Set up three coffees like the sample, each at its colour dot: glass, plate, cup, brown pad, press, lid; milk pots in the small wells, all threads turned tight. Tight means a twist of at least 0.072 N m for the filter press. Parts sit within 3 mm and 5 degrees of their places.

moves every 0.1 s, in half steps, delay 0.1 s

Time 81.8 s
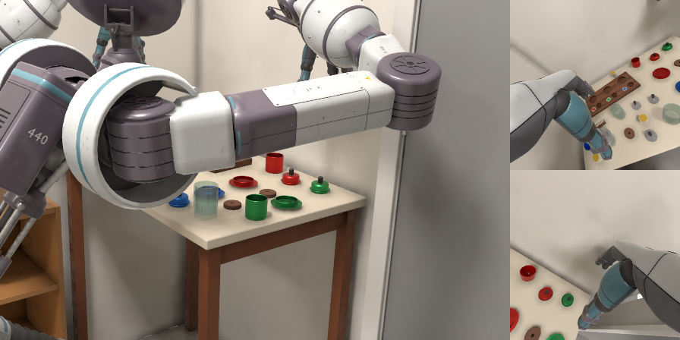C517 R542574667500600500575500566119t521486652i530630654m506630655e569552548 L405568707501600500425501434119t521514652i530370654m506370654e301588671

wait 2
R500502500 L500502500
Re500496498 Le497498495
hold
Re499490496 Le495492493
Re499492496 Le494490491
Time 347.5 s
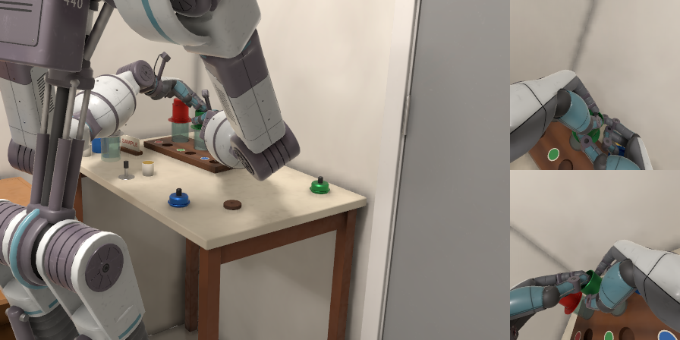C517 R462615748439524575577500563029t522524653i523591655m509555578e506590582 L460607750582556509511500401000t522457653i525429655m509445589e378608615

L501502504500510500500t501479493i502519492m500500496
L501502506500520500500t502476491i503523490m500500496
L499502508500530500500t502472489i504526488m500500496
L499502508498536500500t503468487i506529487m500500496
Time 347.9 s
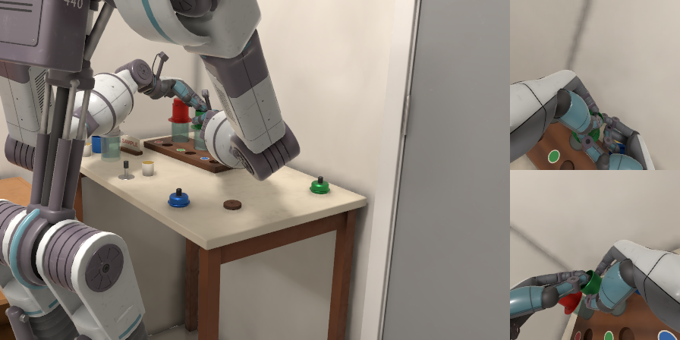C517 R462615748439524575578500563029t522524653i523591655m509555578e506590582 L460607751582557502502500400000t522457653i524429654m509445585e375607618

L498502510498540500500t503465484i506532484m500500496
L500502510500540500500t503464483i506533483m500500496
R500506500 L501502508500538500500m500499497
L501502508500538500500
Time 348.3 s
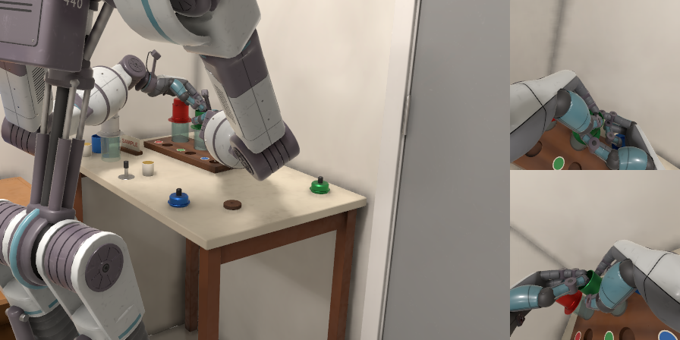C517 R462615748439524575578500563029t522524653i523591655m509555578e506590582 L460607751580556480476500403000t523457653i524430654m509445580e370599630

L501502508500536500500
L501502508500532500500
L499500506500522500500
Lt501463483i506531484
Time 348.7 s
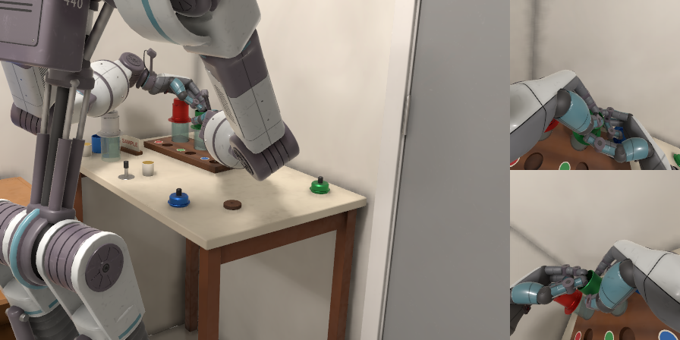C517 R462615748439524575578500563029t522524653i523590655m509555578e506590582 L460607752574556463455500411000t524457653i525431654m509444579e372591641

hold
hold
Rt499507499i500493499 Lt500480493i503517493
Rt501500500i500499500 L500496502t501500500i499500500
Rt500499500i500501500 L500494502t500501500
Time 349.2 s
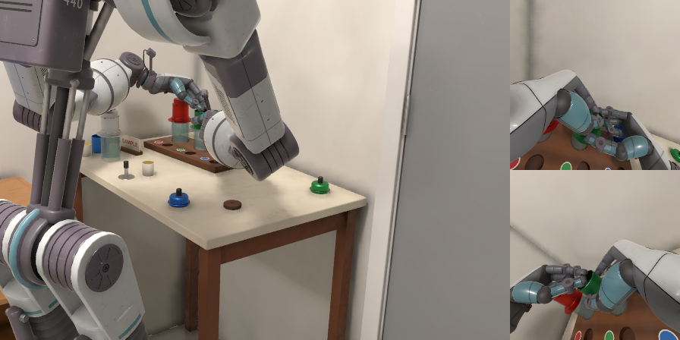C517 R462615748439524575578500563029t522523653i523590655m509555578e506590582 L460607752573556461453500412000t524457653i525430654m509444579e373589643

R502504498 L500490500i500499500
R503500496t499500500i500501500 L500486500t500500499
R503498494t499499500i500501500 L500482500i500499499
R511498486t500495500i500505500m500500501 L500474498t500504500i499496500
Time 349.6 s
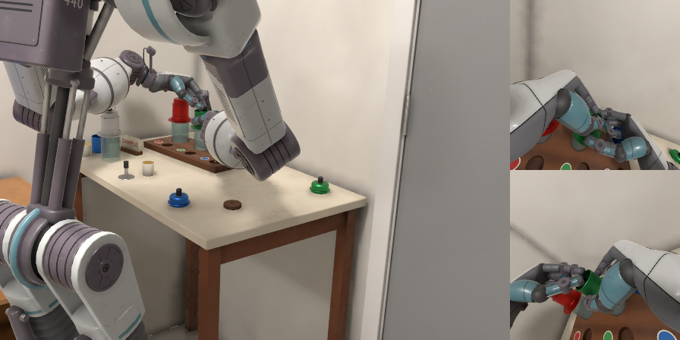C517 R463616748439524575578500563032t523521653i522592655m509555578e507590582 L460605752573556461453500412003t524460653i525428654m509444579e372589643

R521492473t499492500i499510500m500499507e544498480 L506468491t499504500i499495500m500500502
R538474456497498495500t499490500i499511500m500498509 L520458467505506505500t498503500i499495501m500501509
R549456442496496491500t499492500i499509500m500498509 L540456438512512510500t498501500m500501506
R563454430490492486500m500500507e639450460 L551470418516514515500i499498501m499501509
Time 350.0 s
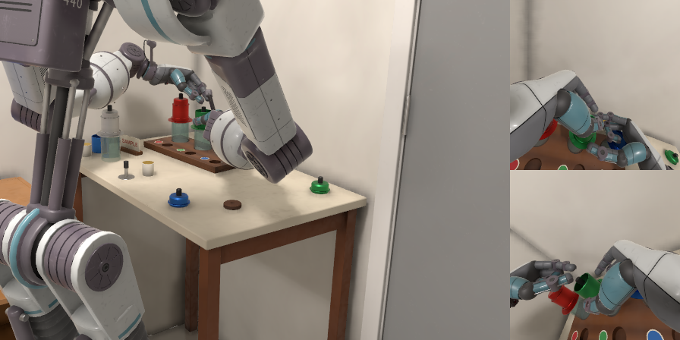C517 R466614743439526575578500563043t522514653i522601655m509554584e516590578 L461598750572557461452501412008t523463653i524424654m509445581e371589643

R569468421487490481500m500501505e648432460 L553494412516514515500t499500500m499500506
R575476420485488479500m500501504e648418458 L538514438510512510500i500499500m500500506
R576488418484486479500e634414455 L520524469506508503500
R578492419484486479500e623410451 L505520493m500500502
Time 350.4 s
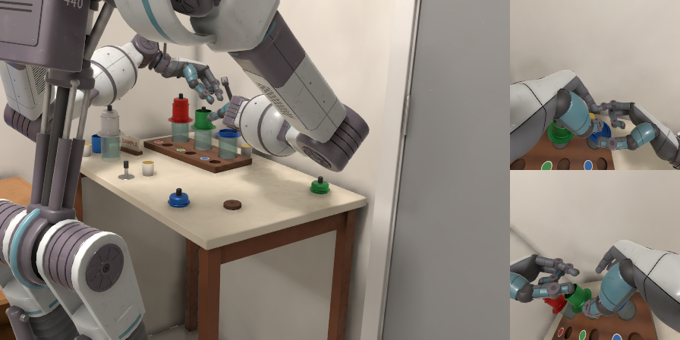C517 R480607728439538570574495567050t521509653i521606655m509554592e543578570 L471596734562568462444505417009t522463653i523422655m508446591e369593638

R578492417484486477500e612406451 L500510498500502500500
R576490416486486477500e603402449
R577490414485486479500e592400450
R575490414484488479500e583400448 L500500500
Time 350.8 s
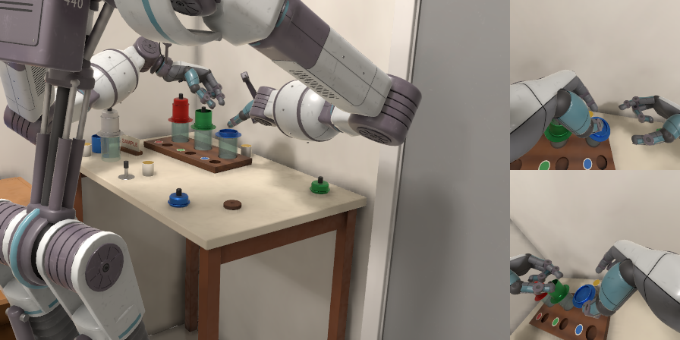C517 R495606711441554561568491573050t521509653i521606655m509554593e565562560 L471598733561569461442505418009t522463653i524422654m508446592e369593637

R573490414484488479500e575400446
R569492411484486477500e567400445
R565492410484486477500e559402444
R561490407484488477500e551404442
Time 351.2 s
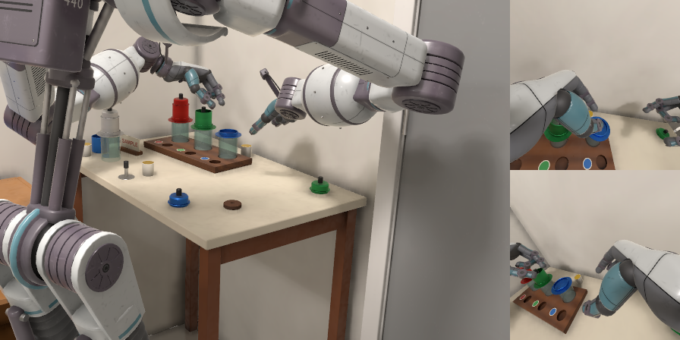C517 R510605693446568550560489579050t521509653i521606655m509554593e580544548 L471598733561569461442505418009t522463653i524422654m508446592e369593637

R560492405484488479500e543408441
R556492402484488479500e540410438
R554490402484488479500e534414437
R549492399484488479500e528420436
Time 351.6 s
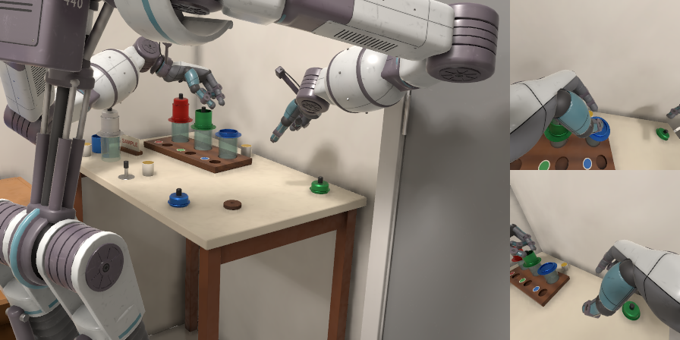C517 R523604674454580540553488584050t521509653i521606655m509554593e589527536 L471598733561569461442505418009t522463653i524422654m508446592e369593637

R549492399484488477500e522424433
R545492398484486477500
R543492398484486479500
R539492397484488479500
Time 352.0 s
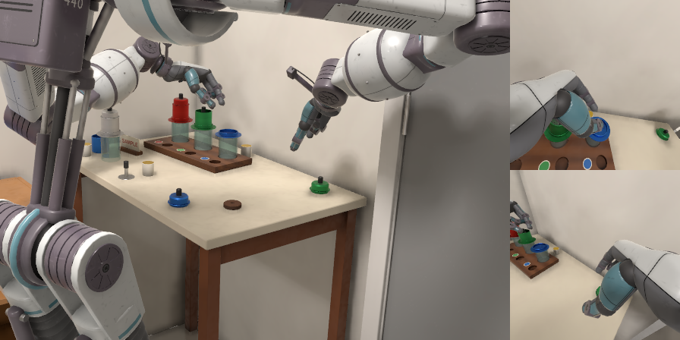C517 R534603650467590527543489590050t521509653i521606655m509554593e595510518 L471598733561569461442505418009t522463653i524422654m508446592e369593637

R537494395484488479500e505444426
R535494395484488477500e502452421
R535494395484488477500e496476410
R531494394484488477500e491492403
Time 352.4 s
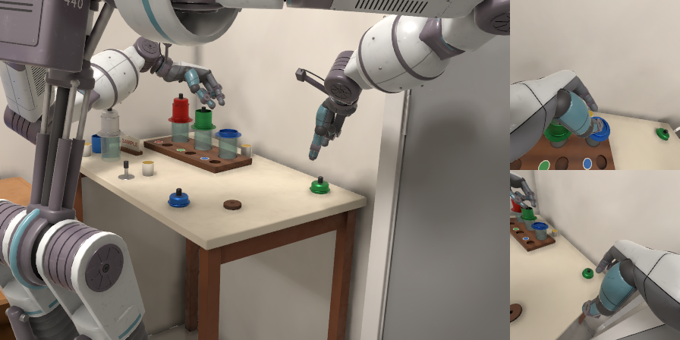C517 R542602631478596517536492593050t521509653i521606655m509554593e595503505 L471598733561569461442505418009t522463653i524422654m508446592e369593637

R531494394484488479500e486504396
R531496396484488479500
R530498402485490481500
R521496427489492484500
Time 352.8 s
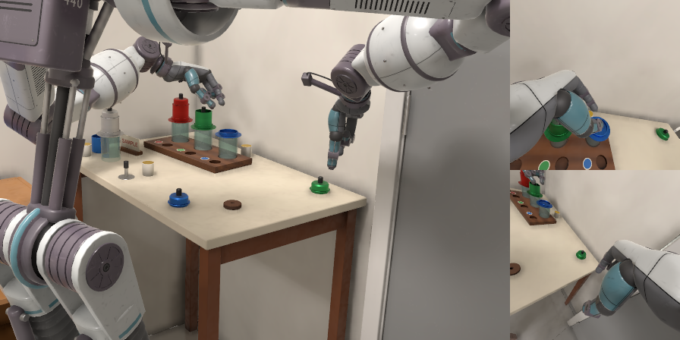C517 R549602609492599506528497596050t521509653i521606655m509554593e593503484 L471598733561569461442505418009t522463653i524422654m508446592e369593637

R515498452492494490500
R508498479495498495500
hold
hold
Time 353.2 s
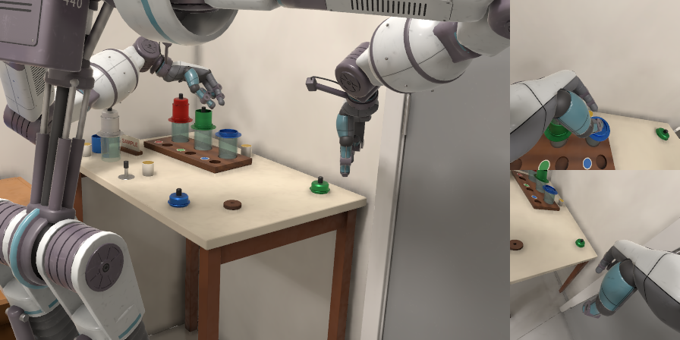C517 R553601598500600501524500597050t521509653i521606655m509554593e590503473 L471598733561569461442505418009t522463653i524422654m508446592e369593637

hold
hold
hold
hold
L500498500
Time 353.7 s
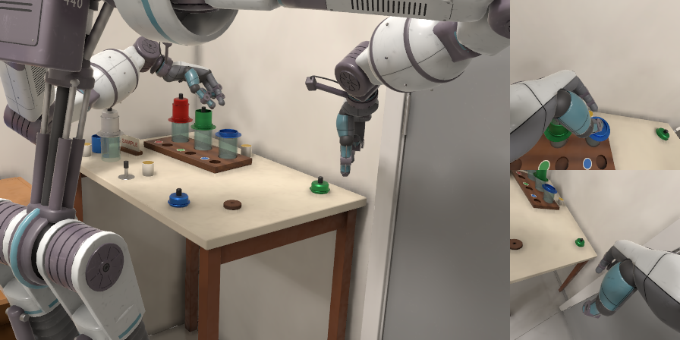C517 R553601598500600500524500597050t521509653i521606655m509554593e590503474 L471598733561569461442505418009t522463653i524422654m508446592e369593637

hold
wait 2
Li500499500
Lt499505501i500492502m500500505
Lt499520503i499477503m499494527
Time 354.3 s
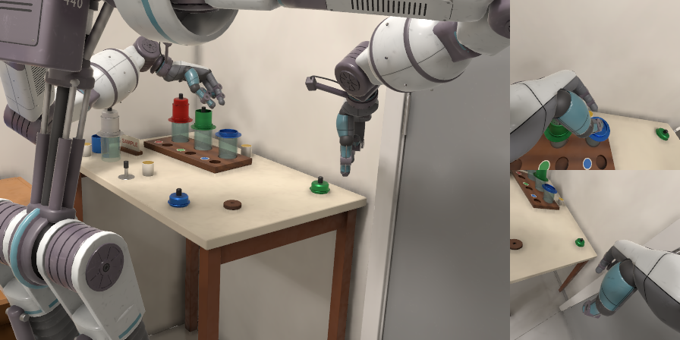C517 R553601598500600500524500597050t521509653i521606655m509554593e590503474 L471598733561569461442505418010t522463653i524421655m508446593e369593637

Lt499536502i506462502m497465553
Lt501540499i507463498m499438553
Lt501532496i507473496m501433533
Li506486496m504455509
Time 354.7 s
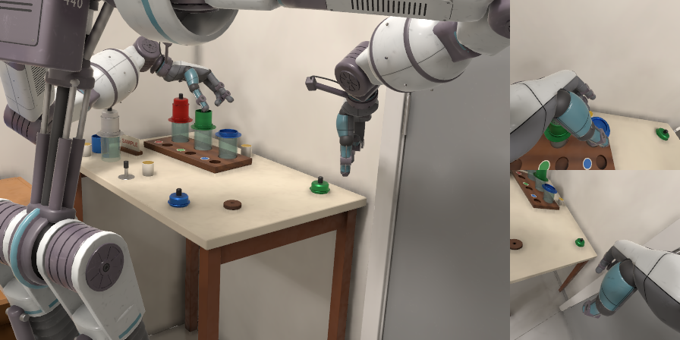C517 R553601598500600500524500597050t521509653i521606655m509554593e590503474 L471598733561569461442505418089t521501655i529381657m506402651e369593637

Lt500508498m502479501
Lt500503499
hold
L500498500t500494501i501498499m500502499
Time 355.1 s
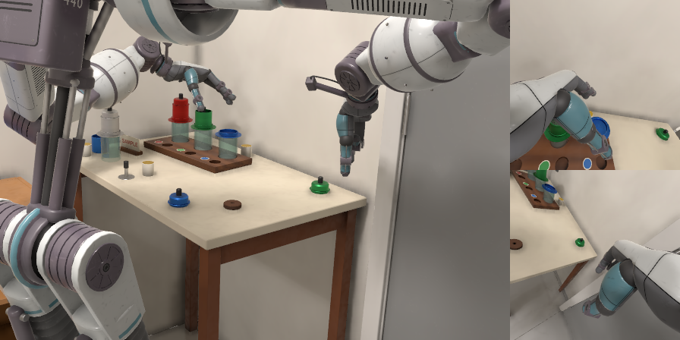C517 R553601598500600500524500597050t521509653i521606655m509554593e590503474 L471598733561569461442505418119t522513652i533375655m509370655e369593637

L503488494t500491501i501502499m500506499
L509480485502502502500t500488501i500505499m500509500
L526488458509508508500t500489500i500507499m500510500
L543504431514512511500t499489500i500508499m500511500
